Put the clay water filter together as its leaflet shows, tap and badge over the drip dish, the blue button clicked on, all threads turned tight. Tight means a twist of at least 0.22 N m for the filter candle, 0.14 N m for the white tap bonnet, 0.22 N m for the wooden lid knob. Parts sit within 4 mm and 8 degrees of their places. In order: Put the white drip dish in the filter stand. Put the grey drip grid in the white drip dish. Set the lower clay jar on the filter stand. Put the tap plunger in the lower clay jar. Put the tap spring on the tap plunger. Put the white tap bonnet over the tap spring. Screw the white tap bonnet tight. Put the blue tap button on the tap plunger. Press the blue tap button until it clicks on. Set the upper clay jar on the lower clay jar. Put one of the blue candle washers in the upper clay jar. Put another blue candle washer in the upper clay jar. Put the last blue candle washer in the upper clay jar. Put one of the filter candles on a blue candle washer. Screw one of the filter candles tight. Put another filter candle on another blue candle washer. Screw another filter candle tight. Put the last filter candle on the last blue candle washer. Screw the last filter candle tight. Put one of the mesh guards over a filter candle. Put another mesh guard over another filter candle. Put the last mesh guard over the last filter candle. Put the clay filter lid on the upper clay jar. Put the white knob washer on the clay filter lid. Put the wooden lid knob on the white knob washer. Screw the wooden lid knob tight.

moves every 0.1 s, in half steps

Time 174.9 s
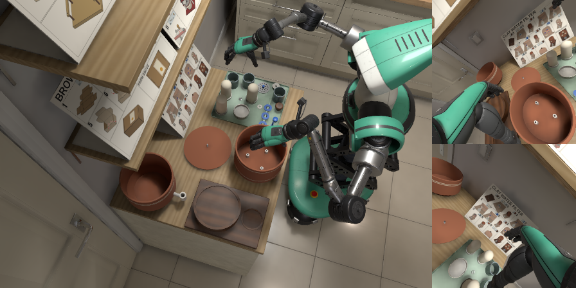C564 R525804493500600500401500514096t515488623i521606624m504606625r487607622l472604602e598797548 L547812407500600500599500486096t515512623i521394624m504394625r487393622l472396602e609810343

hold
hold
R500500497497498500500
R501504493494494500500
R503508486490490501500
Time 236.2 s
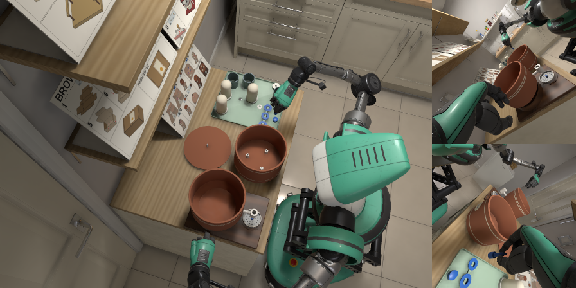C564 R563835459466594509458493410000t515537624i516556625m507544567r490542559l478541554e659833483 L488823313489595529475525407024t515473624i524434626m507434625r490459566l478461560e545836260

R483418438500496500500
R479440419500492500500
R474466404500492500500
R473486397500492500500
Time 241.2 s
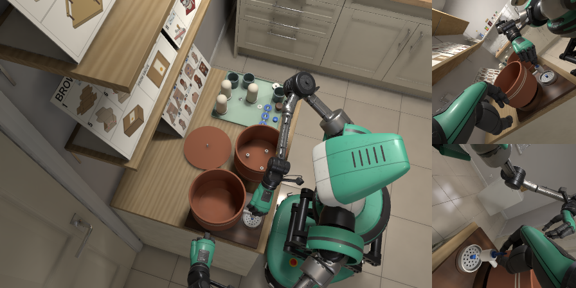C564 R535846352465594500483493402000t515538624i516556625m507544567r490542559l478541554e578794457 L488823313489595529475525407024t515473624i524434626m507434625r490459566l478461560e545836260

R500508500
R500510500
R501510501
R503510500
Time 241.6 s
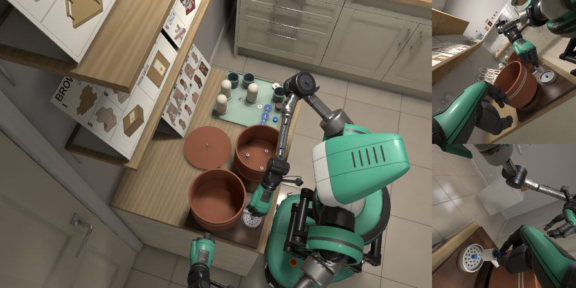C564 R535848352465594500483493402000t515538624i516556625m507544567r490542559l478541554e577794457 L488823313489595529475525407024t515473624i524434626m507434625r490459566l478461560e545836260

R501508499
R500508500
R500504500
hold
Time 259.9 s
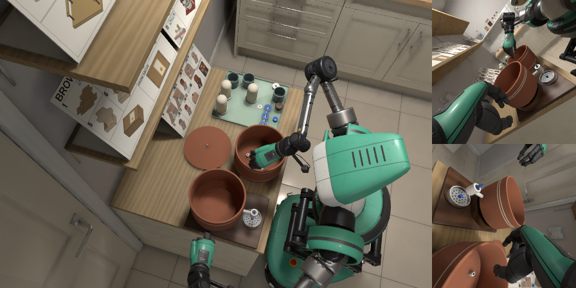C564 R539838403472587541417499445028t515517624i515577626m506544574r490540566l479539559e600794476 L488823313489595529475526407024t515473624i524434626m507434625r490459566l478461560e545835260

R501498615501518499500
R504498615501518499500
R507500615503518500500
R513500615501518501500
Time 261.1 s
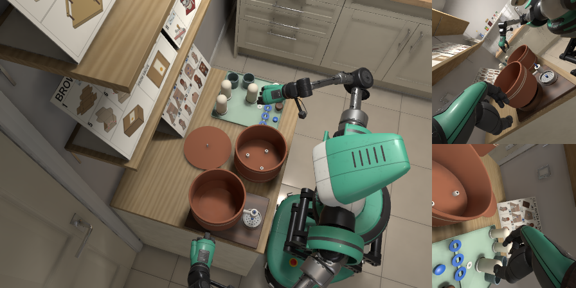C564 R553837472489587549402500479028t515517624i515577626m506544574r490540566l479539559e650828487 L488823313489595529475526407024t515473624i524434626m507434625r490459566l478461560e545836260

R544500606500518500500e548546480
R544498606501518499500e541538482
R545504605501518499500
R542510605500520500500
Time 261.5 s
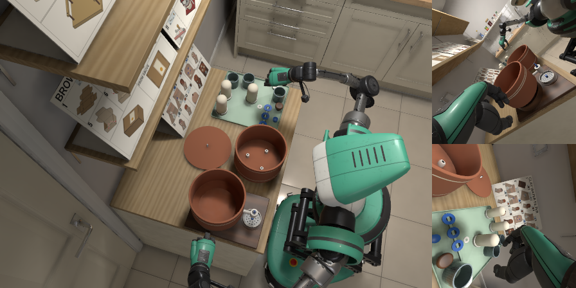C564 R562837494496587549400500492028t515517624i515577626m506544574r490540566l479539559e659837483 L488823313489595529475525407024t515473624i524434626m507434625r490459566l478461560e545836260

R541522603500520500500
R538546592501518499500e531528477
R534568579503514500500
R524588558503508500500
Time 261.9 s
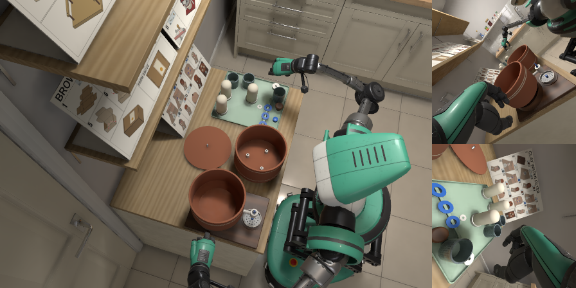C564 R570848513501587550400500503028t515517624i515577626m506544574r490540566l479539559e666842478 L488823313489595529475525407024t515473624i524434626m507434625r490459566l478461560e545836260

R517604537e538528467
R508602517
R503594506
R501576499
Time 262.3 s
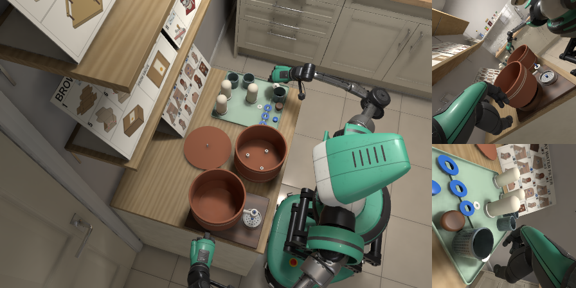C564 R571868516502586550400501504028t515517624i515577626m506544574r490540566l479539559e672846472 L488823313489595529475525407024t515473624i524434626m507434625r490459566l478461560e545836260

R501556499e508510489
R501532499
hold
R499502499
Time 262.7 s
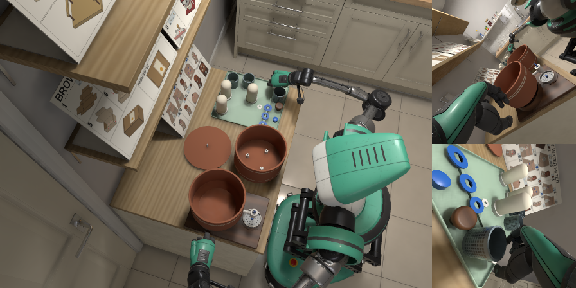C564 R571874516502586550400500504028t515517624i515577626m506544574r490540566l479539559e674847471 L488823313489595529475525407024t515473624i524434626m507434625r490459566l478461560e545836260

hold
hold
R501512501
R504526501
R504528501
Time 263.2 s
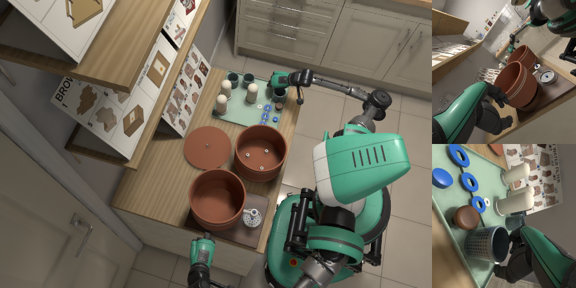C564 R571877516502586550400500504028t515517624i515577626m506544574r490540566l479539559e674847470 L488823313489595529475525407024t515473624i524434626m507434625r490459566l478461560e545836260

R503520500t500504500i500497500
R500512500t500506500i500494500
Rt500506500
Rt501505500i500494500
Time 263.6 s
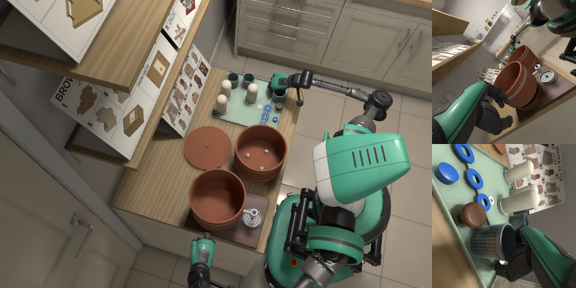C564 R572879516502587550400500504021t514522624i515572626m506544574r490540566l479539559e675847470 L488823313489595529475525407024t515473624i524434626m507434625r490459566l478461560e545836260

Rt501504500i500494500
Rt501500500i500498500
Rt501505499i501495499m500500499
Rt501510498i501491498m500500497r500500497l500500497
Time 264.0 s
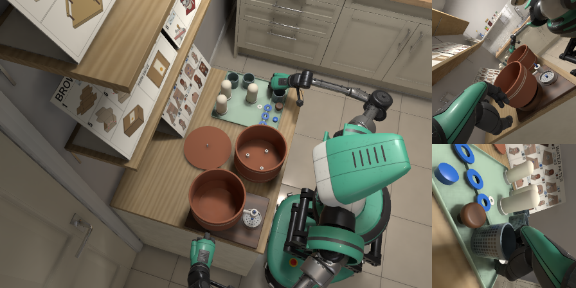C564 R572879516502587550400500504018t515523624i516570626m506544574r490540566l479539559e675847470 L488823313489595529475525407024t515473624i524434626m507434625r490459566l478461560e545836260

R501500501t501512497i501489497l501500497
R501490501m500500497r500500497
R500462503t501512497i501488497m500500497r500500497l501501498e493504504
R497430500t501511498i501490498m500500497l501501498e486500511
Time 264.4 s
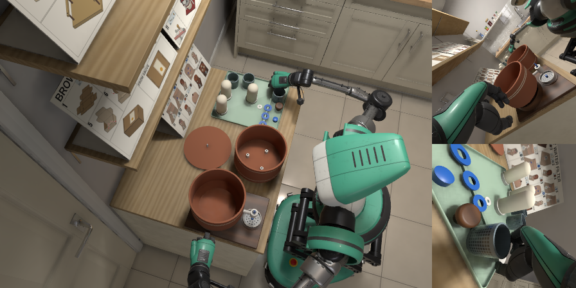C564 R572877517502587550400500504017t515524624i515569625m506544570r490540562l479540556e675847470 L488823313489595529475525407024t515473624i524434626m507434625r490459566l478461560e545836260

R497402494t501507499i501494499m500500497r500500497l500500498e482492518
R494390489t501505499i501495499m500500497r500501498l500500498e475484525
R489390475t501506499i501494499e470478530
R482398459500498500500t501508499i501493499l500501499e462474533
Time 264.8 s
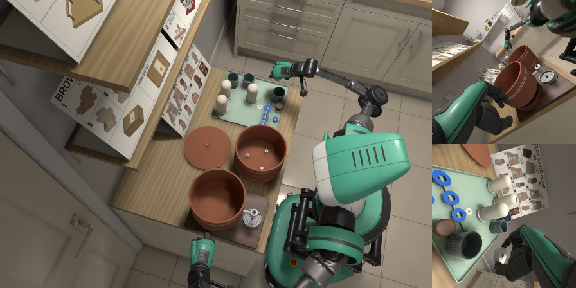C564 R570853513502586550400500504018t515524624i515569625m506544566r491541559l479540554e670845475 L488823313489595529475525407024t515473624i524434626m507434625r490459566l478461560e545836260

R477424449500486500500t501509498i501492498m500501498r499501499l500501499
R477444446500472500500t501510498i501490498r499501498l500501498
R477464441499464499500t500508498i500491498m500501498
R475472435499460501500t500507499i500493499r500501499
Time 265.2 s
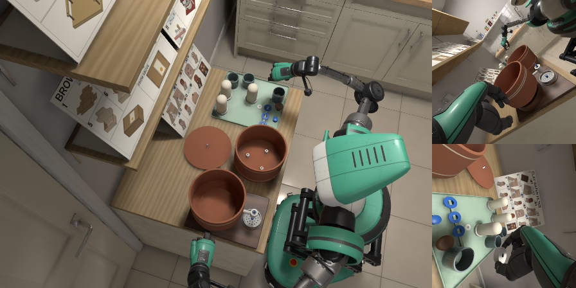C564 R565842501492586550401500484018t515524624i515569625m506545564r490541557l478541552e665841479 L488823313489595529475525407024t515473624i524434626m507434625r490459566l478461560e545836260

R469482426499460501500t500508498i501492498
R465490419500460500500t501510498i502490498r500501499e479492513
R463494415499462499500t500509498i501491498r500501499e476490516
R463496412500462500500t500508499i501493499e473486516
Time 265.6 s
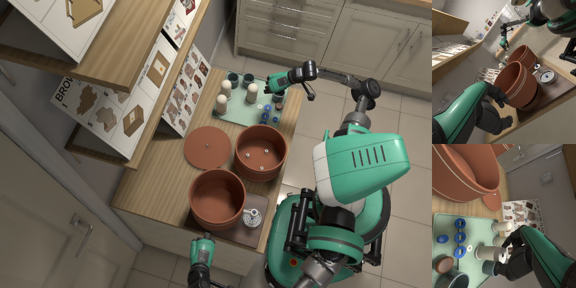C564 R558840484479586546409500458018t515524624i515569625m506545564r490543557l478541551e661839481 L488823313489595529475525407024t515473624i524434626m507434625r490459566l478461560e545836260

R463498412499462501500t501509498i501492498
R463498412499460501500t501510498i501491498
R463496412497460500500t501511498i501489498m500500499
R463496412499462499500t501512497i502488497
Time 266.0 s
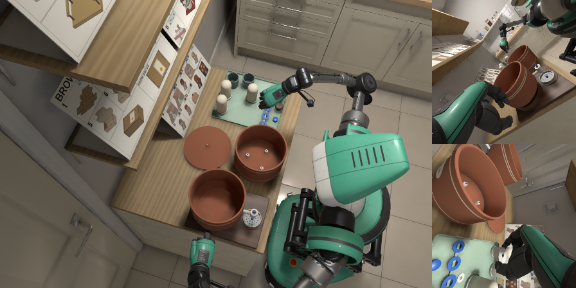C564 R550840466467587538425500434018t515524624i515569625m506545563r490543557l478541551e655834484 L488823313489595529475525407024t515473624i524434626m507434625r490459566l478461560e544836260

R466498412500462500500
R467498411499460501500
R470496411499460501500
R473496411499462501500
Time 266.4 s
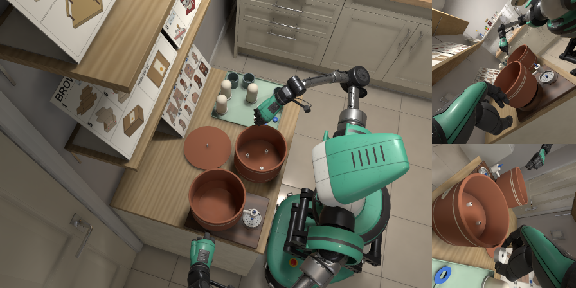C564 R543839449459587529443501418018t515524624i516569625m506545563r490543557l478541551e646827488 L488823313489595529475525407024t515473624i524434626m507434625r490459566l478461560e545836260

R476496411499462501500
R480498410499462501500e448460504
R484498408500460500500e449452500
R489496407500460500500e446452500
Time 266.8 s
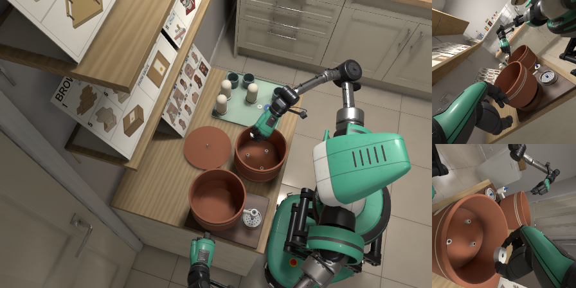C564 R539839428452586516470501404018t515524624i516569625m506545563r490543557l478541551e635818489 L488823313489595529475525407024t515473624i524434626m507434625r490459566l478461560e545835260

R491496409499462499500
R493498408497462500500
R494498407499462501500
R499496405499460501500
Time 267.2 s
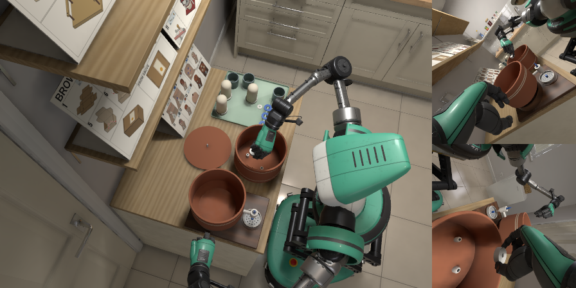C564 R537839408450587502497501400018t515524624i516568625m506545563r490543557l478541551e622810487 L488823313489595529475525407024t515473624i524434626m507434625r490459566l478461560e545836260

R499496405499460501500e428466479
R499496405499462501500e426464472
R499496405500462500500
R497498404500462500500
